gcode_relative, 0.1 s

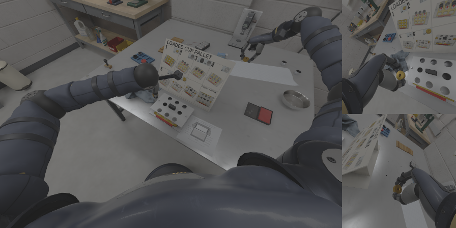R 601 -523 984, 0 0 -100, 90 43 0, 23, tips 15 28 125, 24 64 125, 7 66 126, -10 42 56, -22 41 51. L 498 -10 928, -1 0 -100, -100 1 1, 23, tips 16 -26 124, 24 -64 125, 7 -64 125, -10 -43 56, -22 -42 51. Base. Camera 117 -13 1356, 50 -10 -86, -19 -98 0

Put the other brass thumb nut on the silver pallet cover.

T1 G91 G1 X0.0 Y0.0 Z0.0 A0.0 B0.0 C0.0 S7.8
T2 G91 G1 X13.0 Y-3.1 Z-16.8 A0.0 B0.0 C3.0 S7.5
